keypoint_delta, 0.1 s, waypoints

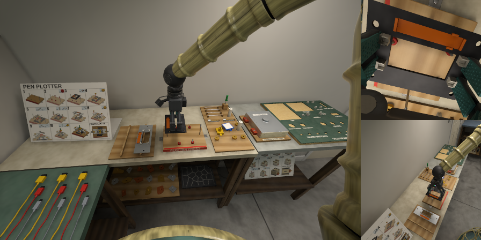R -24 428 515, -1 100 0, -8 0 100, 102. Base. Head -3 39. Camera 550, 0 63 78, 100 0 0

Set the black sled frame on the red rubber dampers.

R539542509501501510502501490 B500500500 E502503
